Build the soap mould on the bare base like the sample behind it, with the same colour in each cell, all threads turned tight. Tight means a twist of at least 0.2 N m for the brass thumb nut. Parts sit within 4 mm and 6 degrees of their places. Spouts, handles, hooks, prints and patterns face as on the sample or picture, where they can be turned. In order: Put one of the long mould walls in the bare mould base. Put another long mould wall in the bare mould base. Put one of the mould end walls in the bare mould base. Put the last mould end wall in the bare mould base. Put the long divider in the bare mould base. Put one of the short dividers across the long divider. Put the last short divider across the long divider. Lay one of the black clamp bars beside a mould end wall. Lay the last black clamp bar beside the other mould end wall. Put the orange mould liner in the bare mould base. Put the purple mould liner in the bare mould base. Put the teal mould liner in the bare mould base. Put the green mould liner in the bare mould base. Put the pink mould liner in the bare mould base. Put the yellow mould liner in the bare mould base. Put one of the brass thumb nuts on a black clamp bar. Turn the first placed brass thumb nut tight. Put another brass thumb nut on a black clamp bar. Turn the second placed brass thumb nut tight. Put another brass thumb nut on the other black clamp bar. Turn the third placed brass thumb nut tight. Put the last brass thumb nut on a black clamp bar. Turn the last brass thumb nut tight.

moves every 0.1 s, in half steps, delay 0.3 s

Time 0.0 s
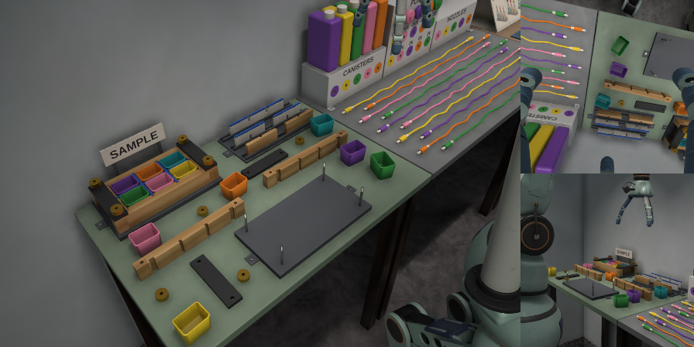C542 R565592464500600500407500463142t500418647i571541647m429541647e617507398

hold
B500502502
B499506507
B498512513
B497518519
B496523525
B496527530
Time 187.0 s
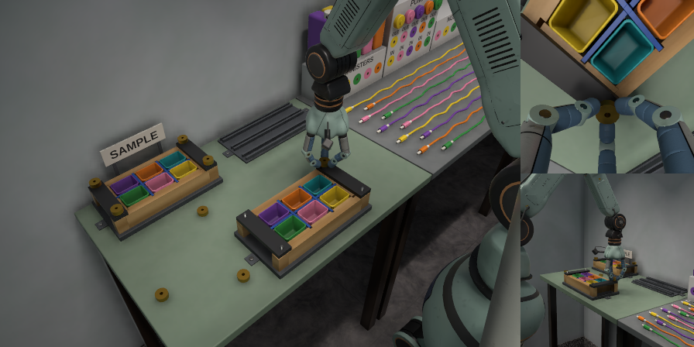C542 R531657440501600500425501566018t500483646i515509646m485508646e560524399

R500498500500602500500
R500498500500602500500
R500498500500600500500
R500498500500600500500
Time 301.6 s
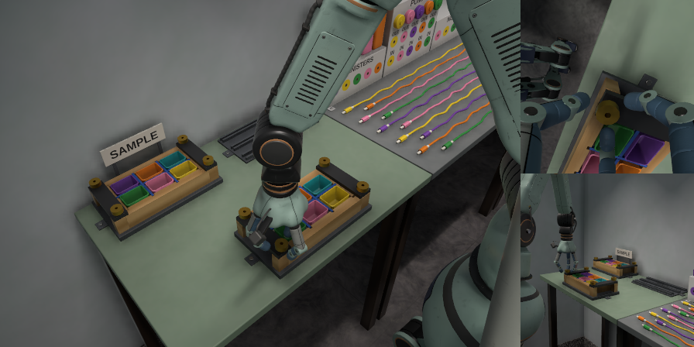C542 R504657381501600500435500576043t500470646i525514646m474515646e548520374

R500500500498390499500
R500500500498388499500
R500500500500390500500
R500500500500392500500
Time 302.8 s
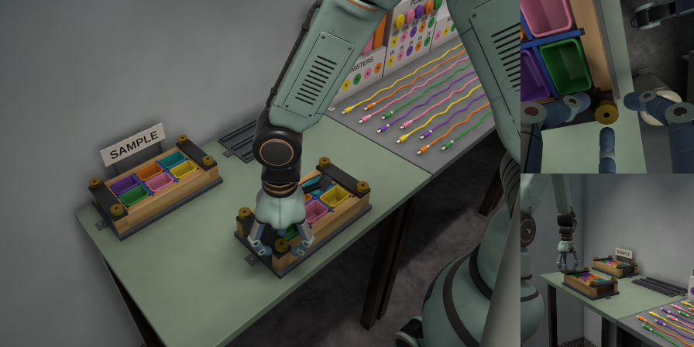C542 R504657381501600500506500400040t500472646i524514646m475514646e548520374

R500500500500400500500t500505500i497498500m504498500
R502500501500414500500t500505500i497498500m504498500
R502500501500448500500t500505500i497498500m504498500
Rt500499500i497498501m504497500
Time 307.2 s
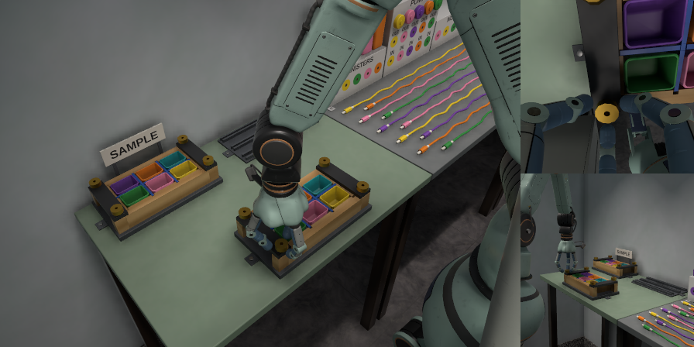C542 R504657381501600500600499509035t500474646i522512646m478513647e548520374

R500500500500458500500t500497500
R500500500500428500500i501501500
R500500500500408500500
R500500500500402500500
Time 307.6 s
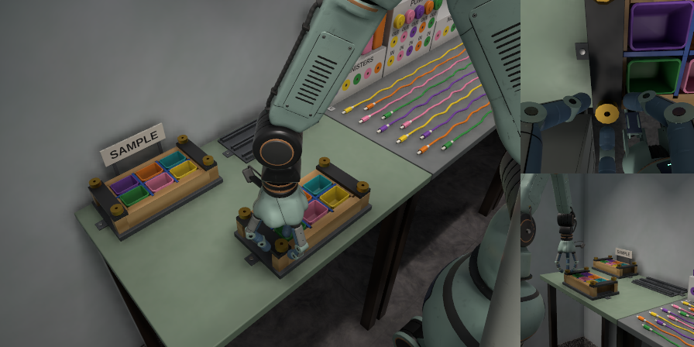C542 R504657381501600500598499520041t500471646i525514646m475514647e548520374

R500500500500400500500
R500500500498400499500
R500500500498400499500
R499502502500400500500
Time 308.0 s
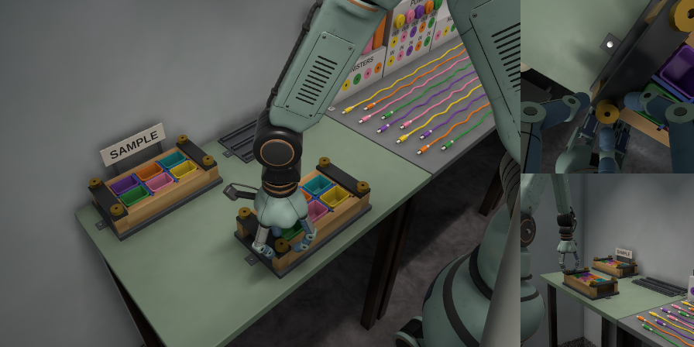C542 R504657381500600500563499577043t500470646i525515646m475515647e548520374

R500500500500402500500
R500500500500402500500
R500500500500402500500
R500500500498404499500
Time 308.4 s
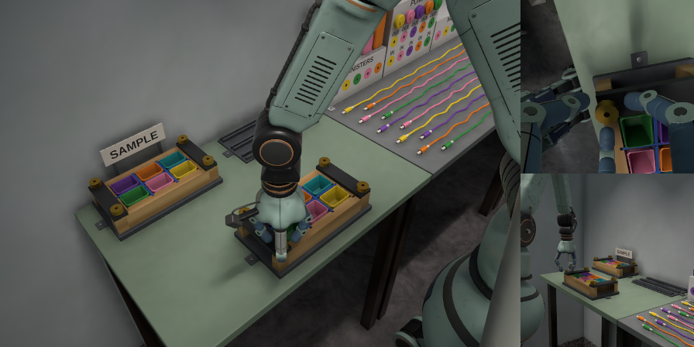C542 R504657381501600500492500600043t500470646i525515646m475515647e548520374

R500500500498404499500
R500500500500400500500
R500500500500400500500
R500500500500402500500
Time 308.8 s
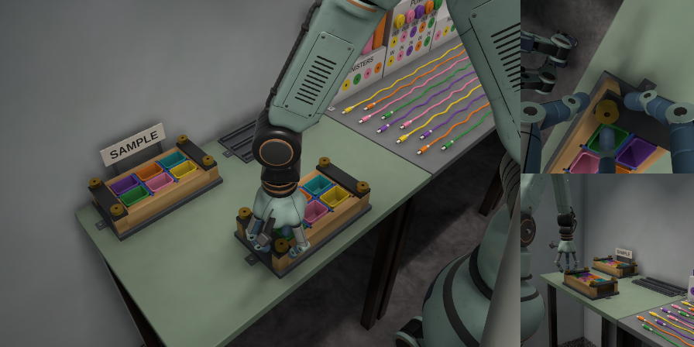C542 R504657381501600500427501568043t500470646i525515646m475515647e548520374

R500500500500402500500t500504500i497498500m504498500
R500500500500400500500
R500500500500400500500t500504500i496498500m504498500
R500500500500402500500t500504500i496498500m504498500
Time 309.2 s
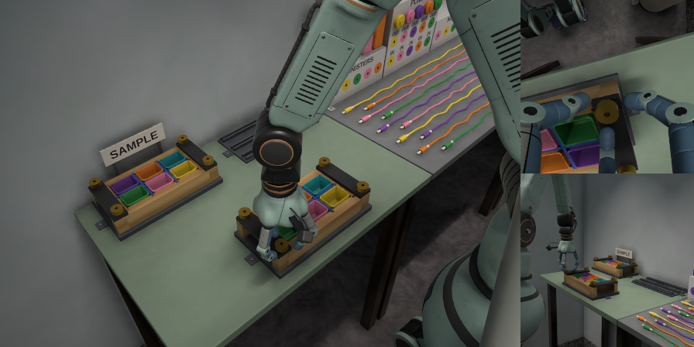C542 R504657381501600500400501500042t500471646i525515646m475514647e548520374

R500500500500404500500t500504500m504498500
R500500500500414500500t500504500i496498500m504497500
R500500500500430500500t500504500i496498500m504497500
R500500500500464500500t500504500m504497500
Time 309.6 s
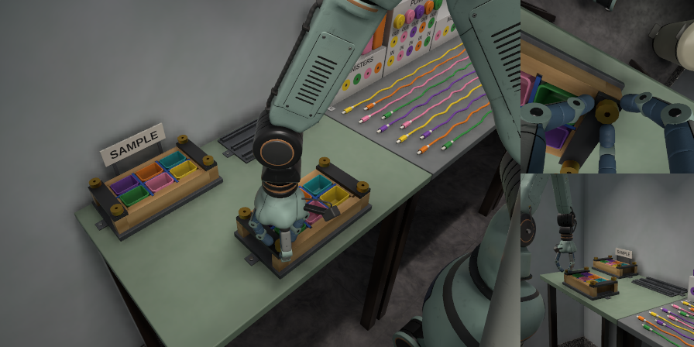C542 R504657381500600500428500431031t500476646i521512646m480512647e548520374

R500500500500494500500t500504500i496498500m505498500
R500500500500510500500t500499500i496498500m501500499
R500500500500524500500t500504498i496497498m506497497
R500500500500544500500t500516492i481489488m520488487
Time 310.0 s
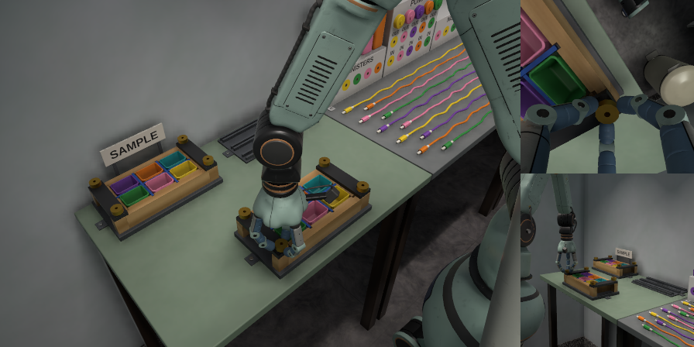C542 R504657381500600500460500408023t500480647i517510646m483509647e548520374

R500500500500564500500t500523488i473485481m528483480
R500500500500580500500m527483481
R500500500500592500500i474487483
R500498500500596500500t500523486i471485479m529482478
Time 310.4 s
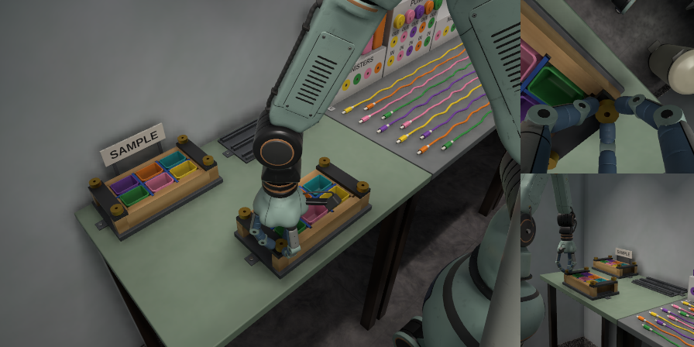C542 R504657381500600500439500421019t500482646i516508646m485509646e548520374

R500498500500598500500t500526484i468483475m532480474
R500498500500596500500t500528482i465482472m534478471
R500498500500596500500
R500498500500598500500
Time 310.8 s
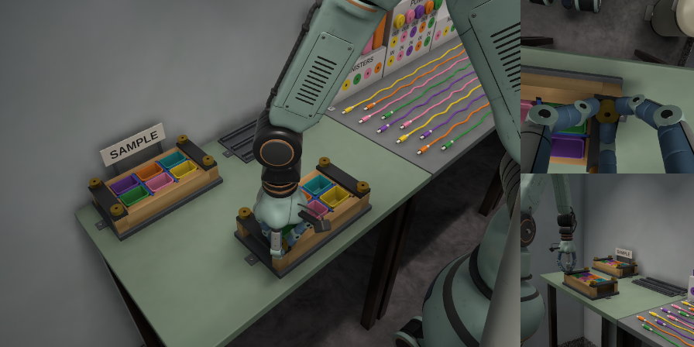C542 R504657381500600500402500478018t500483646i516508646m486509646e548520374

R500498500500598500500
R500498500500596500500
R500498500500596500500
R500498500500596500500
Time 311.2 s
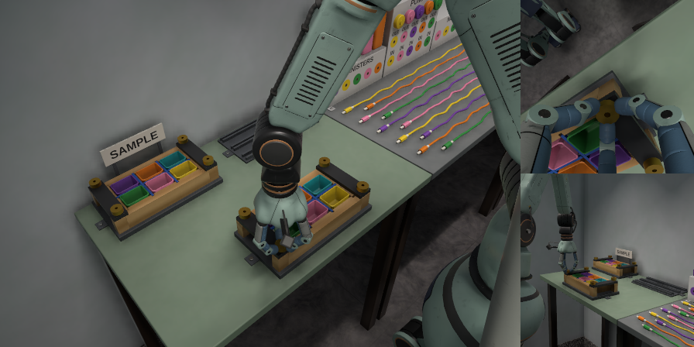C542 R504657381501600500413501549018t500483645i515509645m485509646e548520374

R500498500500594500500
R500498500502590501500
R500498500502580501500
R500498500500568500500t500524486i470484477m530480476
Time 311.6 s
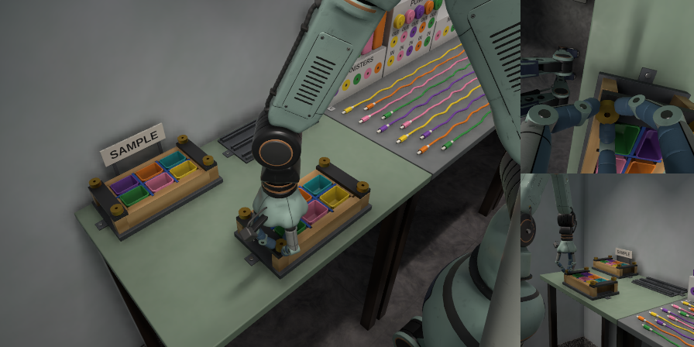C542 R504657381501600500468500595018t500483645i515509645m485508646e548520374

R500498500500554500500t500520489i474487483m525483482
R500498500500546500500
R500498500500538500500
R500498500500532500500t500521488i472486481m527481480
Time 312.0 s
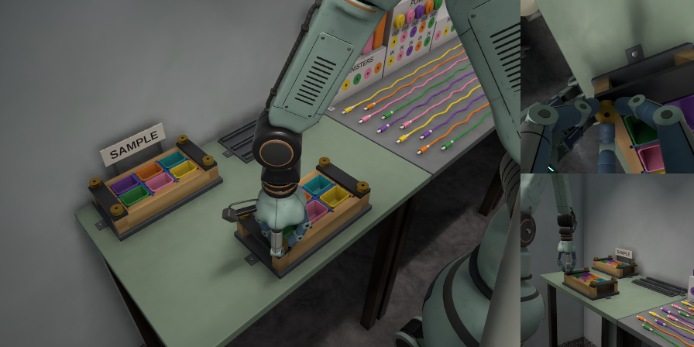C542 R504657381501600500524500597018t500483645i515508645m485509646e548520374

R500498500500528500500t500524486i469485477m530480476
R500498500500528500500t500527483i466483473m533478472
R500498500500528500500t500528482i465482471m534477470
R500498500500526500500
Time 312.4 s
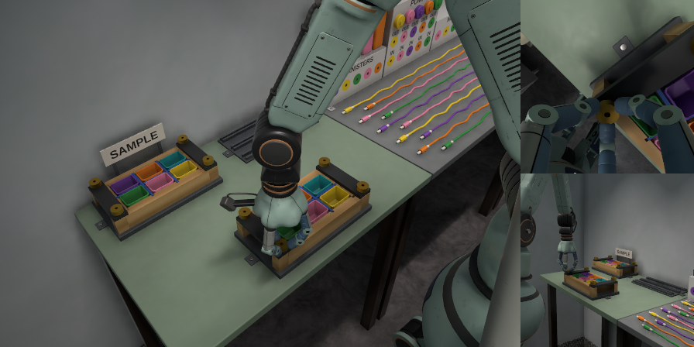C542 R504657381501600500550500587018t500483645i515508646m485509646e548520374

R500498500500526500500
R500498500502528501500
R500498500502528501500
R500498500500528500500
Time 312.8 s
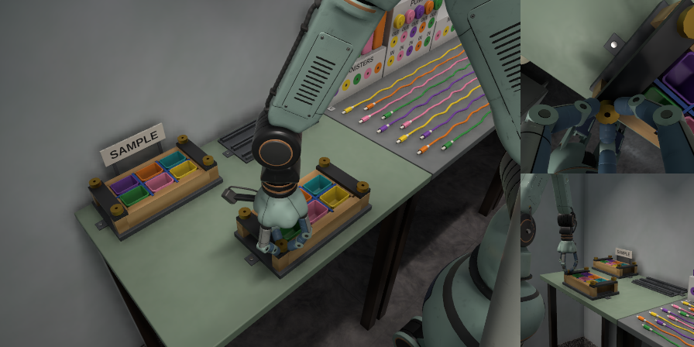C542 R504657381501600500566500575018t500483645i515508645m486509646e548520374

R499498502500528500500i464484471
R499498502500528500500m532475471
R500498500500528500500
R500498500500528500500
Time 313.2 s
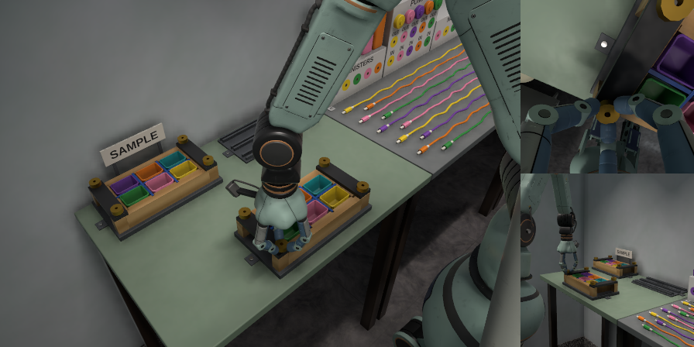C542 R504658381501600500581499559018t500483645i516507645m486510646e548520374

R499498502500528500500
R500498503500528500500
R502498501500528500500i463486471m532474471
R500498500500528500500
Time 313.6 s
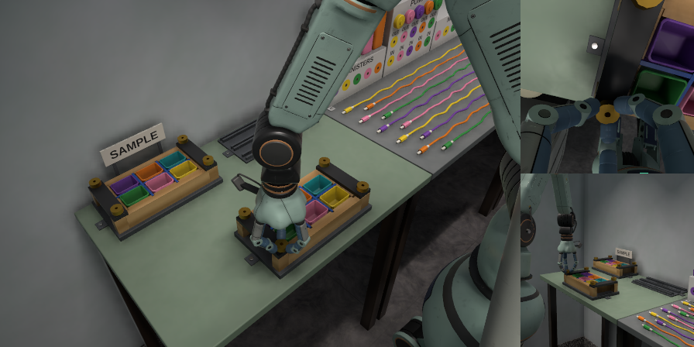C542 R504657381501600500591499542018t500483645i516507645m486510646e548520374

R499498502500528500500
R500498503500524500500
R502498501502518501500m531473471
hold
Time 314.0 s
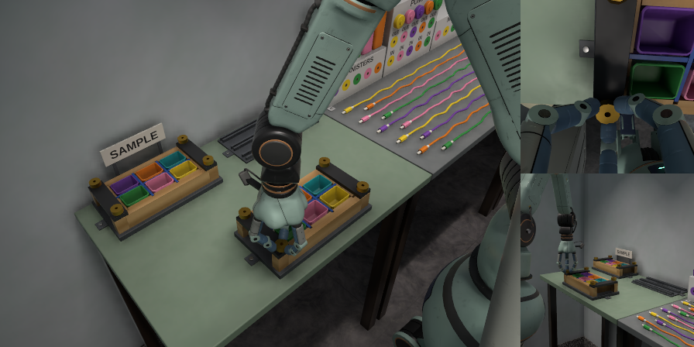C542 R504658381501600500598499522018t500483645i516507645m486510646e548520374

R500498503500504500500i462487471m530472471
hold
hold
R500498500500500500500t500518491i474492485m522484485
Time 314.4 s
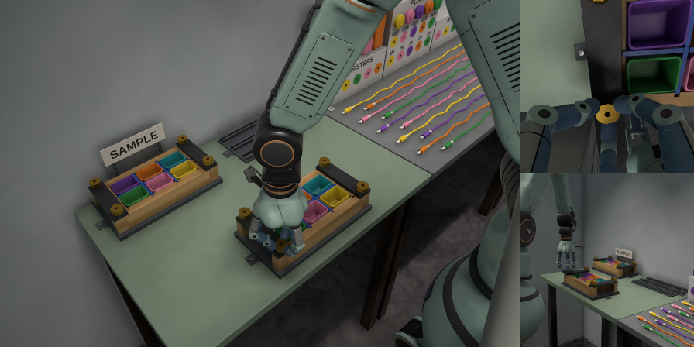C542 R504657381500600500599500512018t500483645i516507645m487510646e548520374

Rt500503499i495498498m504496498
R500498503t500498500i501501500m498500500
Rt500496500i502502500m497501500
Rt500494500i504504500m493503500
R500500500t500493500i505505500m492502499
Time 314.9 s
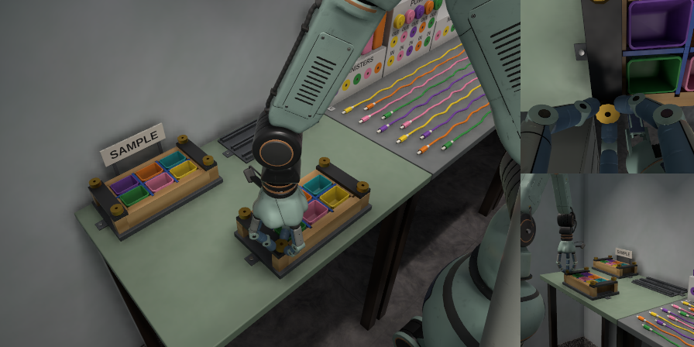C542 R504657380501600500599499513020t500482646i517507646m486511646e548520374

Rt500496501m494501500
hold
R500500500500490500500t500497500i504503500m497502500
R500502500500474500500
